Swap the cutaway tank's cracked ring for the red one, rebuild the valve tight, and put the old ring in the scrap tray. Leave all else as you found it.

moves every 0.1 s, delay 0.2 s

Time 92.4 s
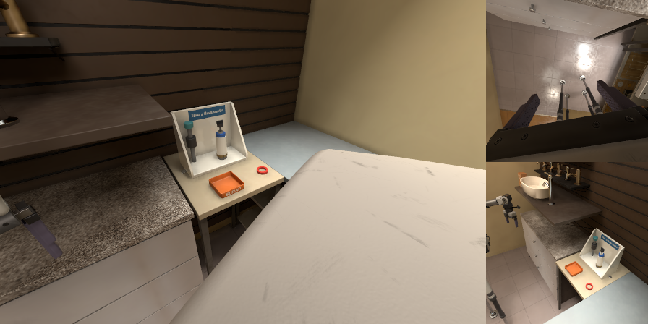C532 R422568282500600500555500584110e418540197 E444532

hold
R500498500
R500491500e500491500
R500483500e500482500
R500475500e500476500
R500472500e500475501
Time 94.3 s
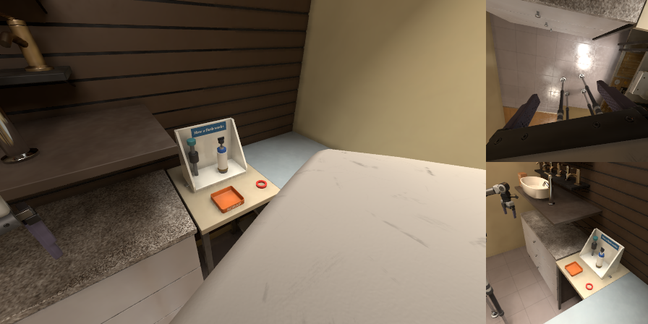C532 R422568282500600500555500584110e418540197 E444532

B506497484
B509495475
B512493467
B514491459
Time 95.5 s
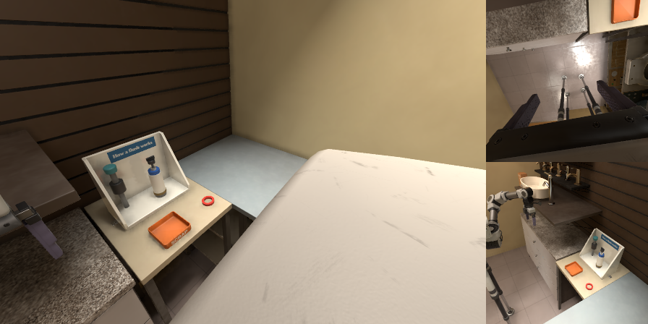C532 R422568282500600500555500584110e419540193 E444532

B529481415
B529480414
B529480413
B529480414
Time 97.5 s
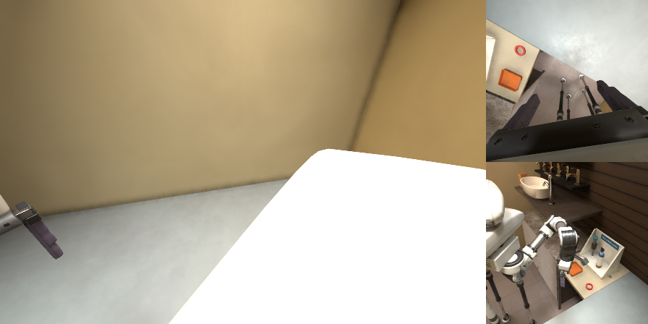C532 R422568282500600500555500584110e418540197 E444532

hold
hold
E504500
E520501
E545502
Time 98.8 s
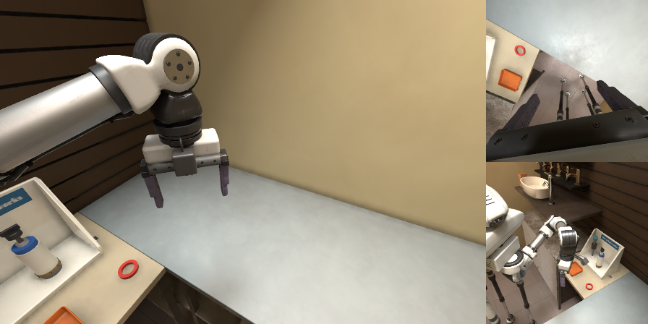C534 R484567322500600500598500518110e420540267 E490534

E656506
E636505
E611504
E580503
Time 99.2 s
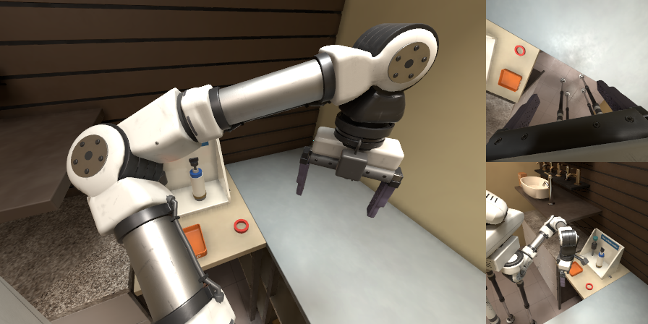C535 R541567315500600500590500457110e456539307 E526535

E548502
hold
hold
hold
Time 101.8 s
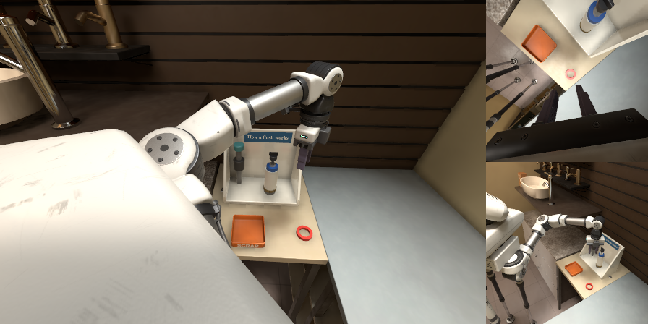C536 R542587368500600499550501586034e472546314 E550536

R484511554501477500500
R485511554501481500500
R486510552501485500500
R489507544501491500500e538508513
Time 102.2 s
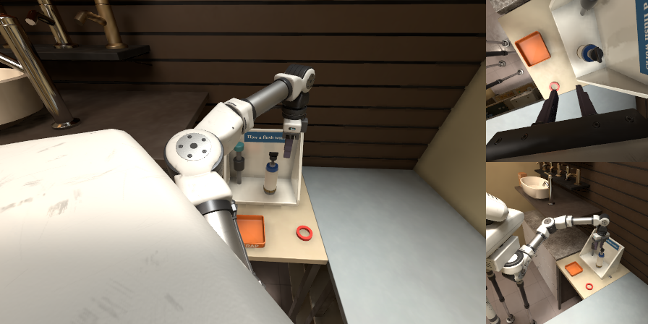C536 R535592390500600499516501599034e481549320 E550536

R492504532502496500500
R497501518
hold
hold
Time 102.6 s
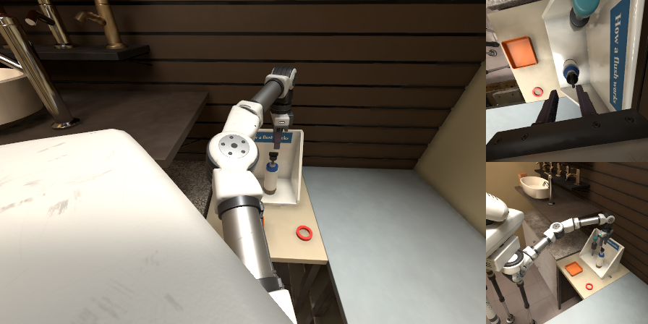C536 R529595408500600499500501600034e495553326 E550536

R501500500500500500500
hold
hold
hold
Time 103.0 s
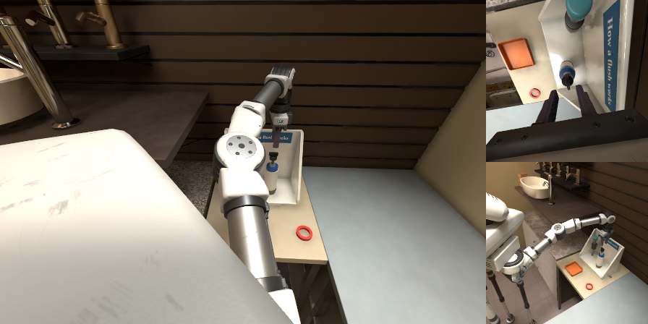C536 R529595409500600500500500600034e497554326 E550536

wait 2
R500509501500503500486
R500519501500506500500
R499527501500506500500
R500526501500504500500
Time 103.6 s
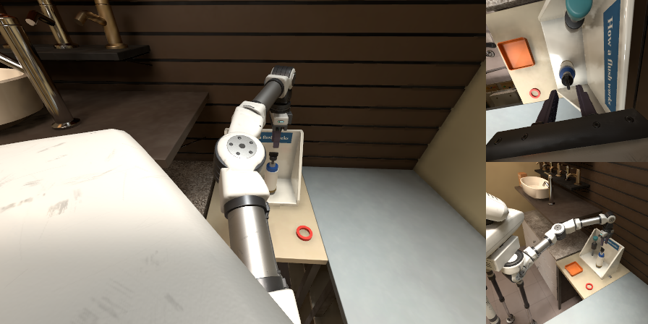C536 R529596410500600500501500600034e497554327 E550536

R500521501
R500515500
R500508500
hold
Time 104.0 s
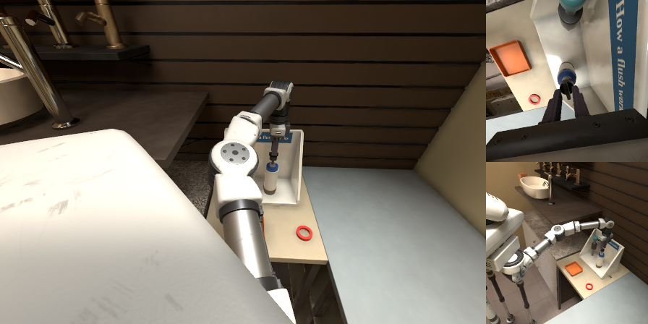C536 R529606410500600500507500600020e494559327 E550536

hold
hold
R500500500500500500480
hold
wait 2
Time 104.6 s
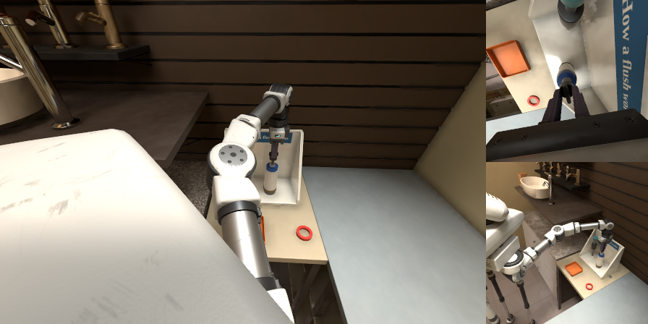C536 R529609410500600500507500600020e493560327 E550536

hold
hold
R500500500500492500500
R500500500500478500500
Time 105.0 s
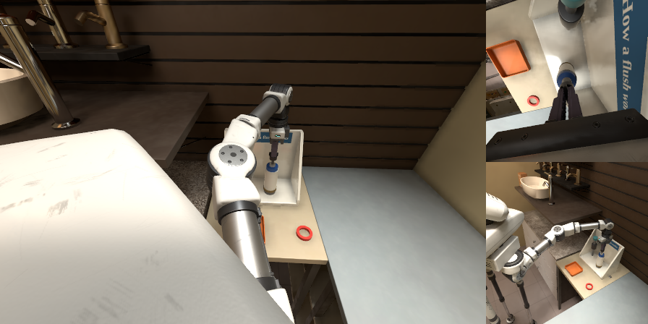C536 R529609410500600500507500600006e493560327 E550536

R500499500500462499500
R500499500500450499500
R500499500500444499500
R500499500501443499500
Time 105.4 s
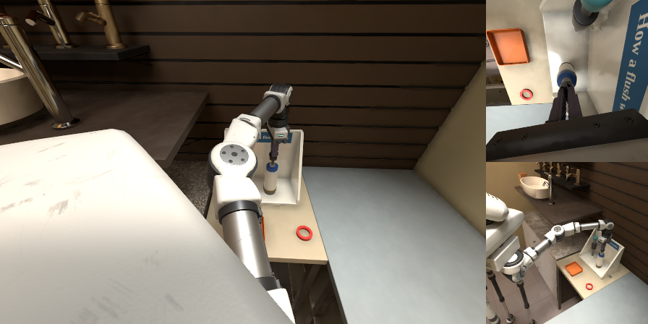C536 R529608410500600500479500598006e494559327 E550536

R500499500501443499500
R500499500501442499500
R500499500501442499500
R500499500501442499500
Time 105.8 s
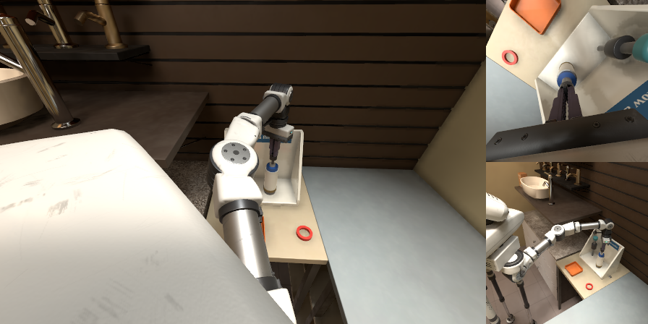C536 R529608410500600500416500554006e494558327 E550536

R500499500501443499500
R500499500501443499500
R500499500501442499500
R500499500500442499500
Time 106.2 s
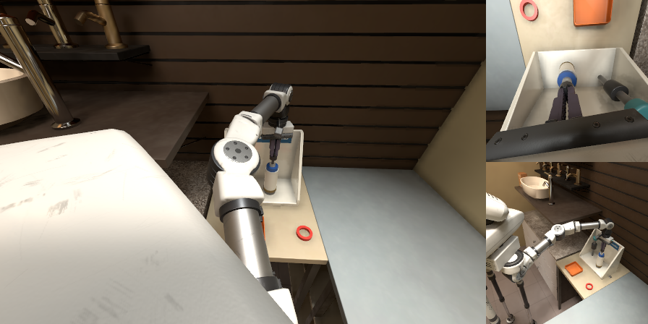C536 R529608410500600499403500477006e494557327 E550536

R500499500500442499500
R500499500500443499500
R500499500500442499500e502492497
R500498500500442499500
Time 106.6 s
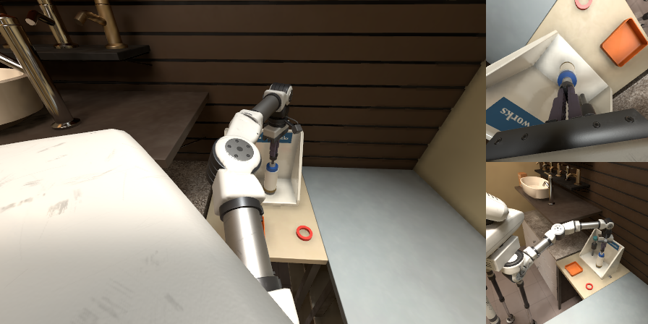C536 R529608410500600500450500414006e494555326 E550536

R500498500500447499500
R500498500501456499500
R500499500501470499500
R500499500501485499500
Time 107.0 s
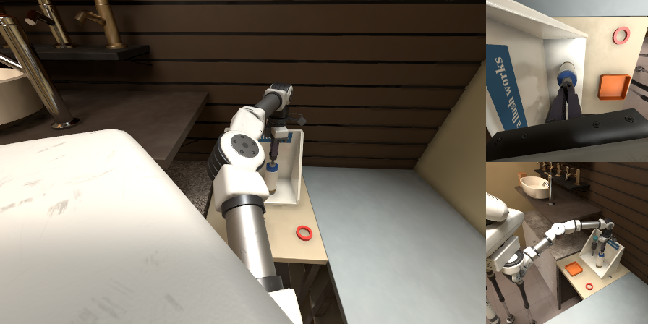C536 R529608410499600499526500403006e496553326 E550536

hold
hold
R500499500501500499539
hold
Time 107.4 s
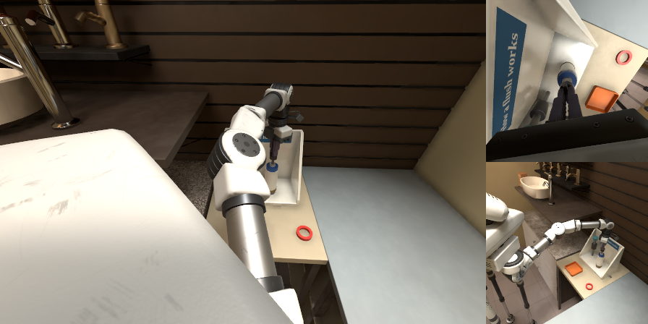C536 R529608410499600500551500414006e496552326 E550536

hold
hold
hold
hold
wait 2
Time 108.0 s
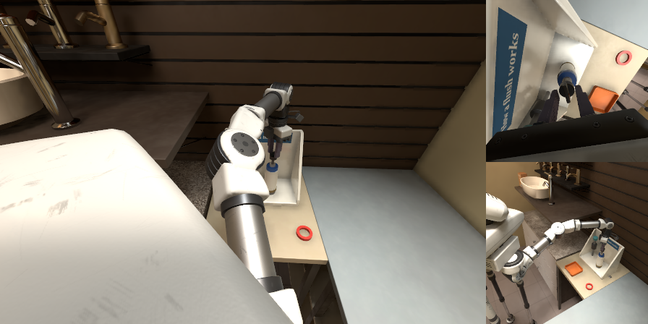C536 R529608410500600500551500414031e496552325 E550536

R500500500500503500500
R500500500500516500500
R500500500500531501500
R500500500500543501500
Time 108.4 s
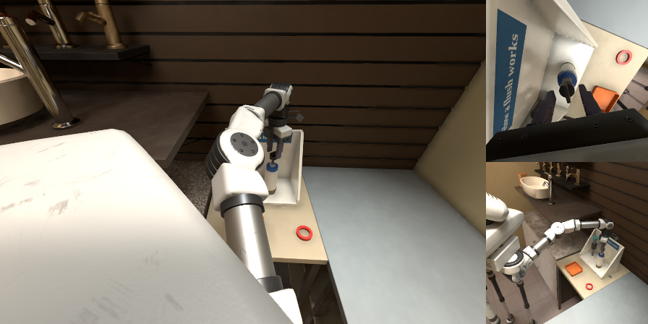C536 R529608410500600500548500412045e495552325 E550536

R500500500500549501500
R500500500500552501500
R500500500500553501500
R500500500500554501500
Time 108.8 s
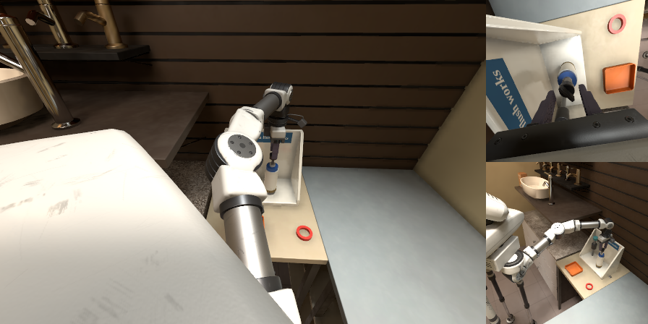C536 R529608410500600500490500401045e495553326 E550536

R500500500500554500500
R500500500500553501500
R500500500500553501500
R500501500500553501500
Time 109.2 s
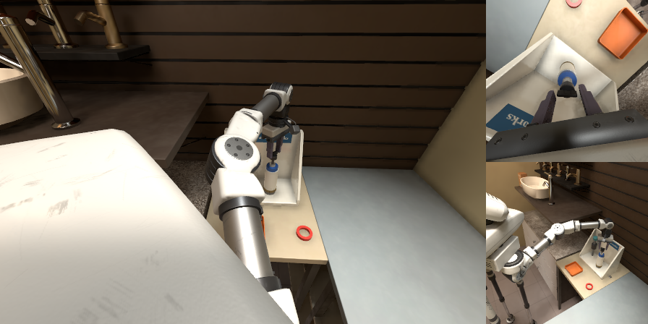C536 R529608410500600500424500435045e494555326 E550536

R500501500500553500500
R500500500500553501500
R500499500500554501500
R501500500500554501500
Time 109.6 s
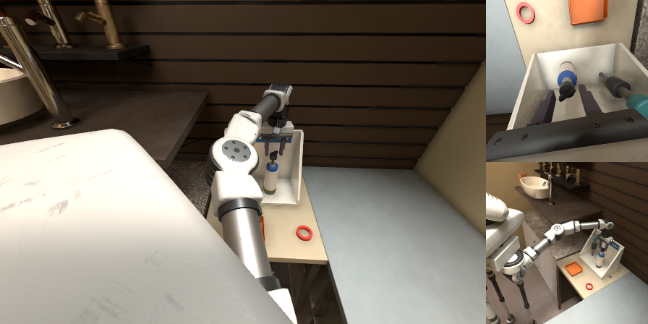C536 R529608410500600500400500503045e494556326 E550536

R500501500500552501500
R500500500500546500500
R500500500500537500500
R499500500500522500500
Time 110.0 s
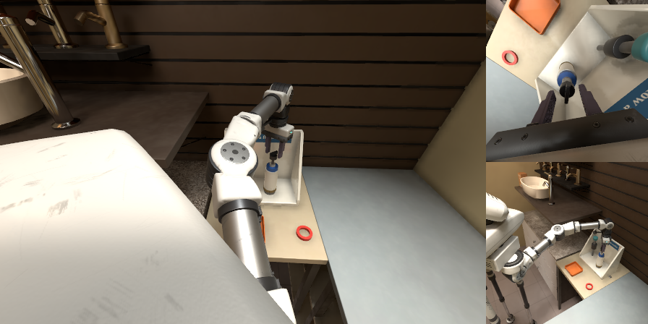C536 R529608410500600500428500569045e493558327 E550536

R500500500
hold
hold
R500500500500500500460
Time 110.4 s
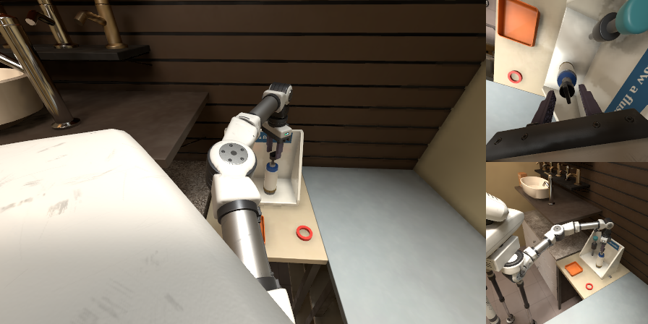C536 R529608410500600500449500586045e493558327 E550536

R500500500500500500460
R500500500500500500460
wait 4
R500500500500500500465
hold
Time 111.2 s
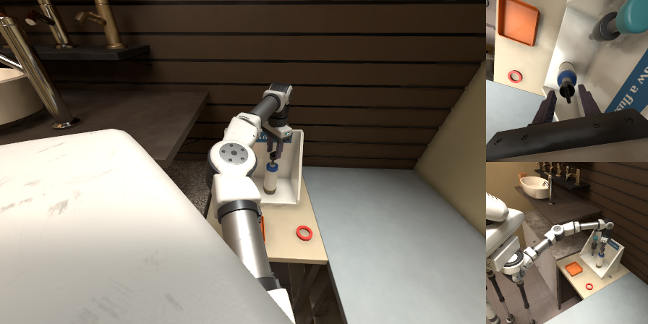C536 R529608410500600500449500586035e493558327 E550536

hold
hold
hold
R500500500500492500500
R500500500500477500500
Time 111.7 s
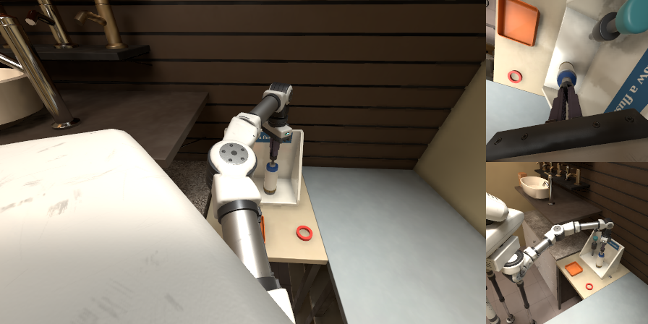C536 R529608410500600500449500586006e493558327 E550536

R500500500500462500500
R500500500500453500500
R500500500500449499500
R500500500500448499500
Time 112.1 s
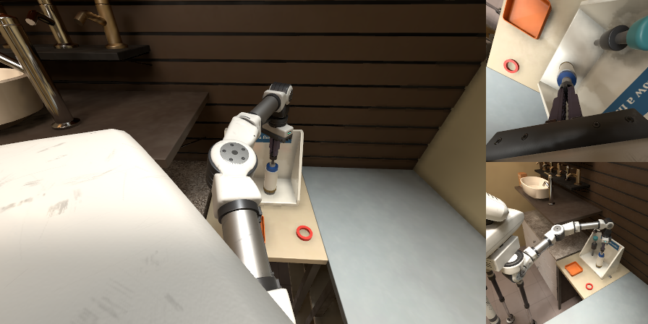C536 R529608410500600500427500568006e493558327 E550536

R500500500500447499500
R500499500500447499500
R500499500500447499500
R500499500500448499500
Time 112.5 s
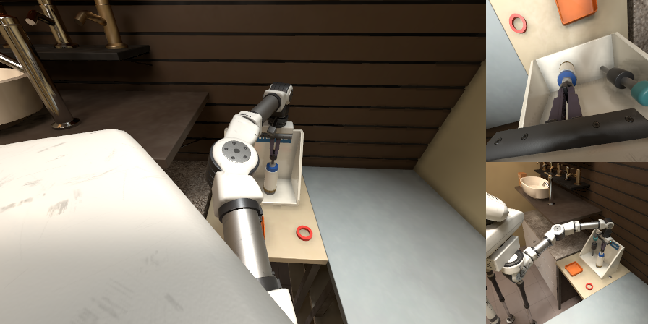C536 R529608410500600500400500503006e494557327 E550536

R500499500500448499500
R500498500500447499500
R500498500500447499500
R500497500500447499500
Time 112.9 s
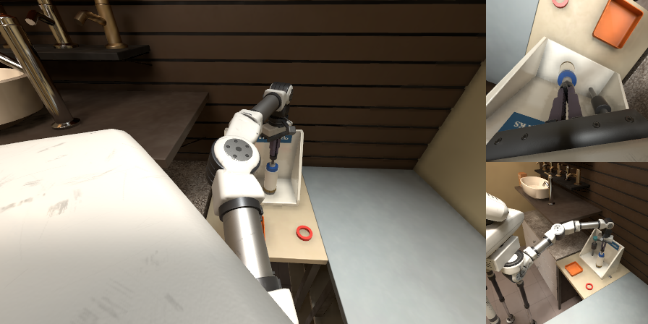C536 R529607410500600500424500435006e494555326 E550536

R500497500500451499500
R500497500500458499500
R500497500501470499500
R500498500501485499500
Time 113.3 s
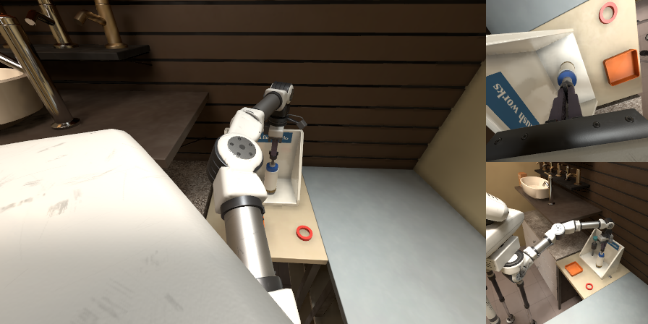C536 R529607410499600500486500401006e495554326 E550536

hold
R500501500
hold
R500495499500501500500
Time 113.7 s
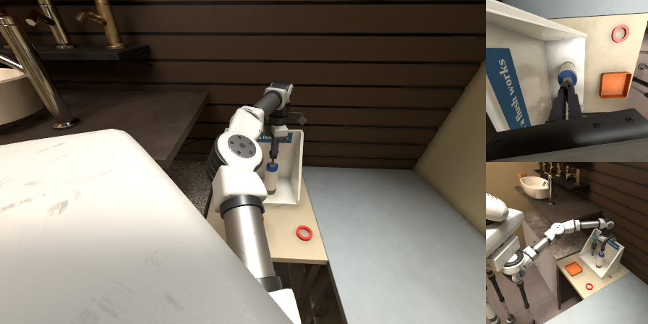C536 R529607410500600501514501401006e495553326 E550536

R500487499500502500500
R501485496500510500500
R504492490500522500500
R506502484500535500500e485492494
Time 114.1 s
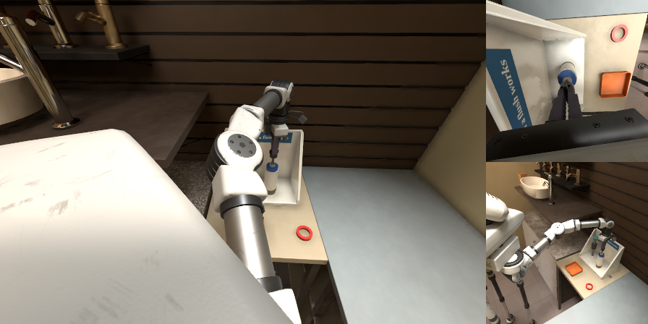C536 R529605410500600500512500401006e495552326 E550536

R507510480499545501500
R508516477499551501500
R509520477500553500500
R508523476500553500500
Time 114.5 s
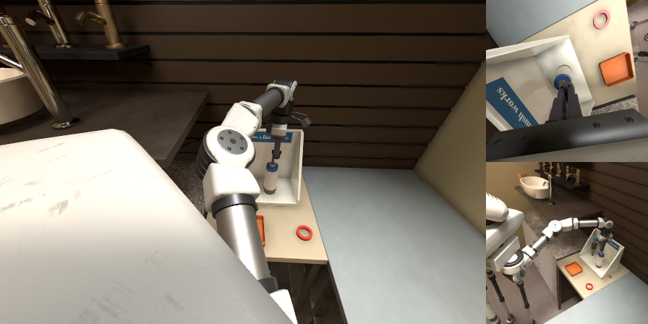C536 R531604404500600500469500405006e490549323 E550536

R508526476500554501500
R508530477500554501500
R509533477499554500500
R508539477499553500500
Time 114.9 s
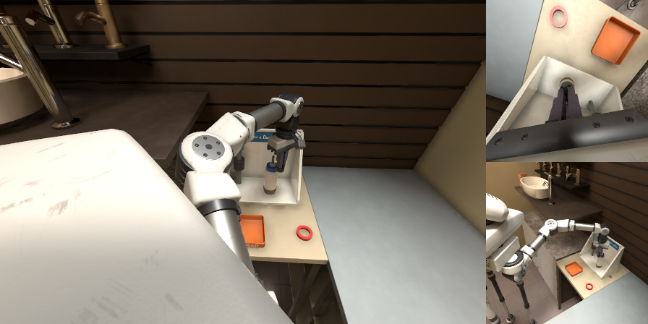C536 R535613394500600500412500452006e481552321 E550536

R508544477500552501500
R507549479500547501500
R507552482500540500500
R505552487500530500500
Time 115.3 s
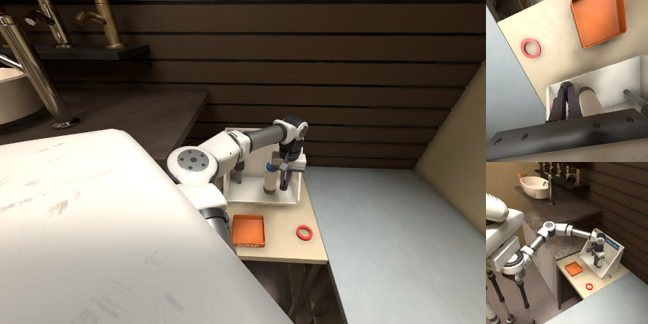C536 R538626386500600500401500516006e475559321 E550536

R503548492500520500500
R501538496500511500500
R500527499500505500500
R500517500
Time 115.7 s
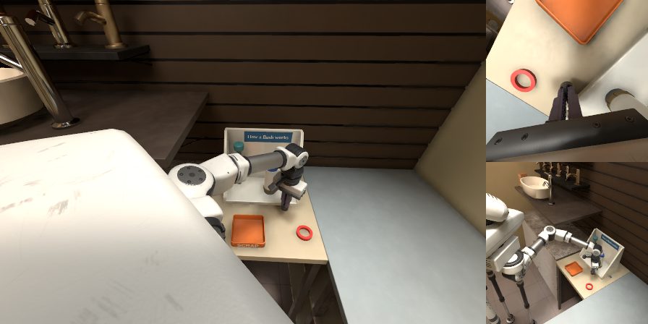C536 R541648379500600500424500565006e473570322 E550536

R500512500
R500506500
hold
R500503500
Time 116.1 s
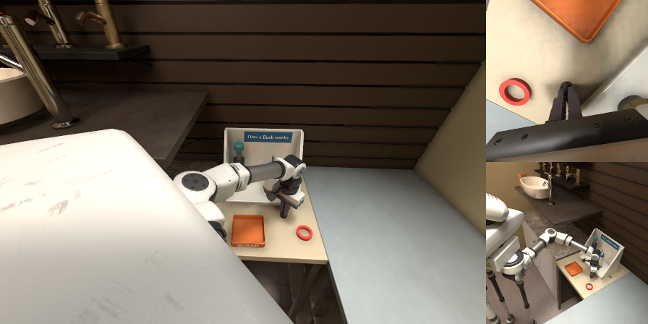C536 R541657378500600500427500568006e473574323 E550536

hold
hold
R500500500
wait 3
R500500500500500500516
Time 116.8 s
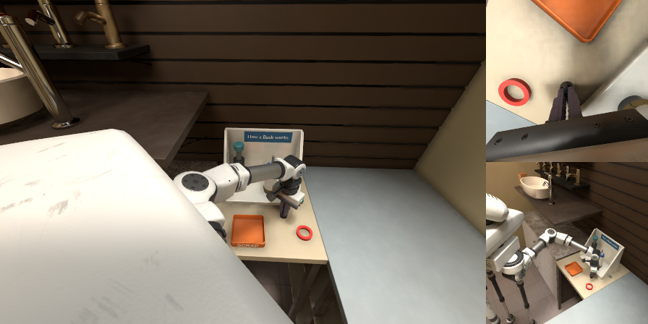C536 R541657378500600500427500568006e473574322 E550536

hold
hold
hold
hold
hold
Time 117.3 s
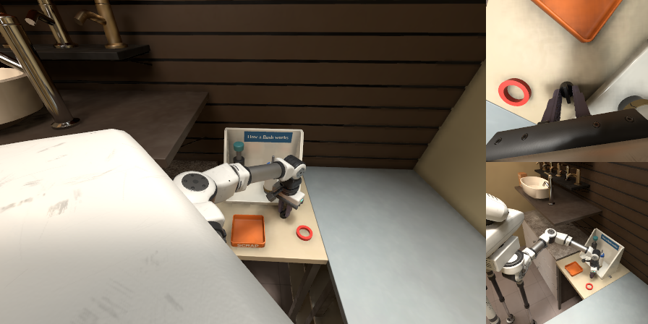C536 R541657378500600500427500568022e473574322 E550536

R500488500500500500540
R500474501500501500540
R499458502500503500540
R498450504499506501500
R497444508499513502500
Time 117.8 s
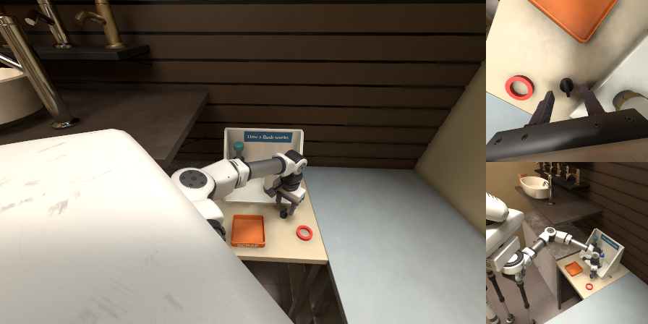C536 R541652379500600500427500568050e473572322 E550536

R496445512498519502500
R493447518498528503500
R490451525497537505500
R488458531498545507500
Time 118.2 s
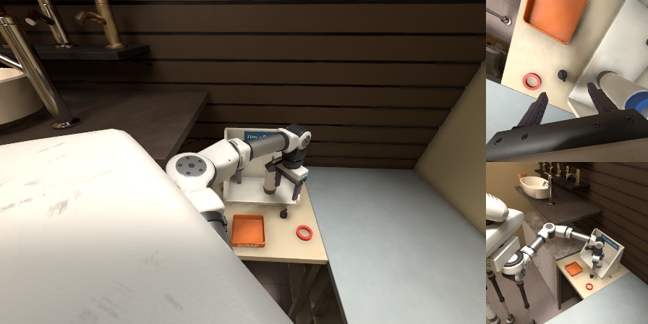C536 R539628383498600499443500582076e474562321 E550536

R487467535499550508500
R486477537500552508500
R487486537501552508500
R488496534503548507500
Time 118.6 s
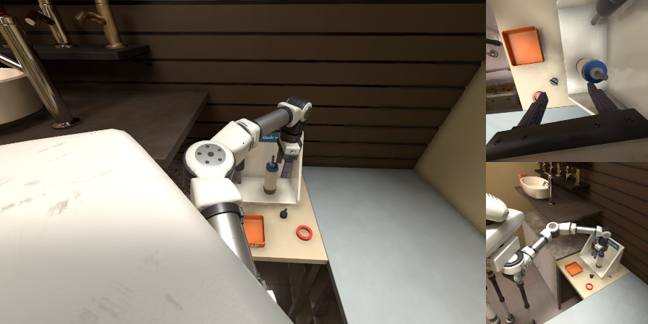C536 R535614394490600500494500600076e483557323 E550536

R490506530503542506500
R493517520502527504500
R497527510501513502500
R499534503501504500500
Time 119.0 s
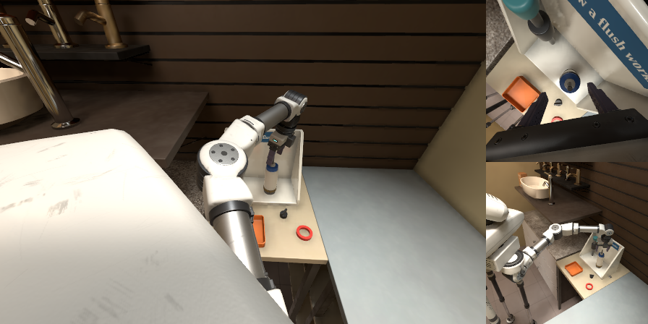C536 R529612409484598512561500579076e489558326 E550536

R500535501
R500528500
R500519500500500500500
R500510500
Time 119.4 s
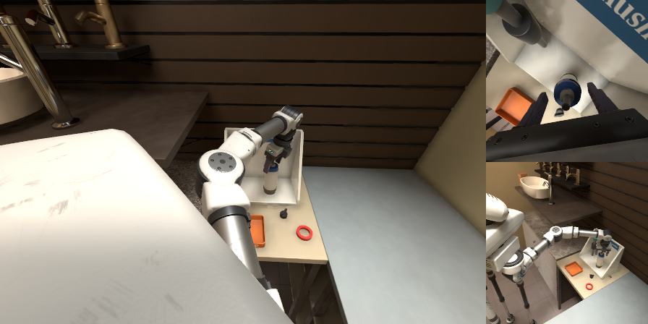C536 R529623410485598514566500575076e487564327 E550536

hold
hold
hold
R500500500500500500471
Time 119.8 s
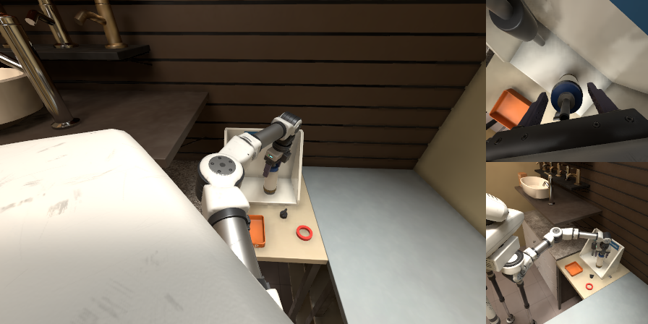C536 R529628410485598514566500575076e487566327 E550536

hold
hold
hold
hold
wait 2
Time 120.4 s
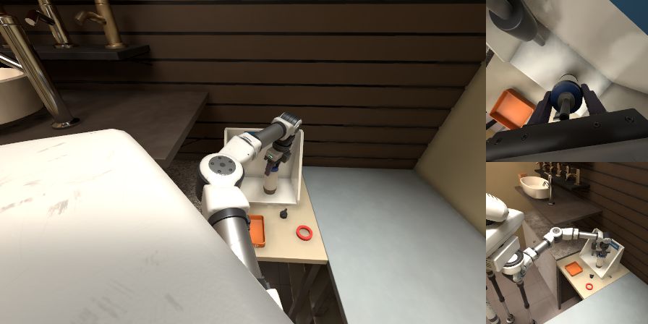C536 R529628410485598514566500575053e487566327 E550536

R500500500500500500493
R500500500500500500504
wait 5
R500486500
R500470500
R500453499
R501445499
R500441500
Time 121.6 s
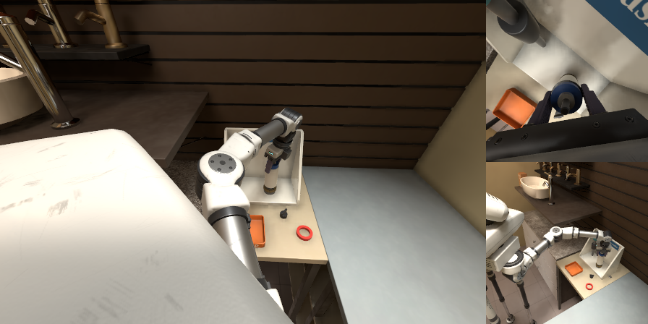C536 R529623410485598514566500575053e487564327 E550536

R500441500
R500444499
R501449498
R503463497500501500500
